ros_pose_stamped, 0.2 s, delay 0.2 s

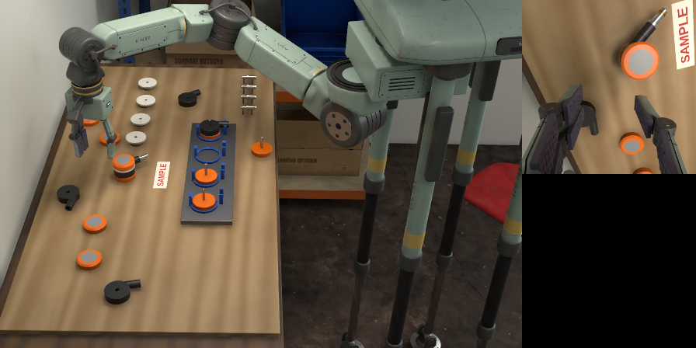R 778 -84 912, -1 0 -100, -90 44 1, 58. Base. Camera 718 1360 1932, -17 -77 -61, -98 19 2
pose: {position: {x: 0.7780, y: -0.0843, z: 0.9122}, orientation: {x: 0.527, y: -0.850, z: -0.005, w: 0.004}}
gripper: {position: 0.0581}
base: {forward: 0.0000, left: 0.0000, turn_left: 0.000}

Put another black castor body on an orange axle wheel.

pose: {position: {x: 0.8490, y: -0.0499, z: 0.8933}, orientation: {x: 0.613, y: -0.790, z: 0.002, w: 0.001}}
base: {forward: -0.0002, left: 0.0000, turn_left: 0.000}
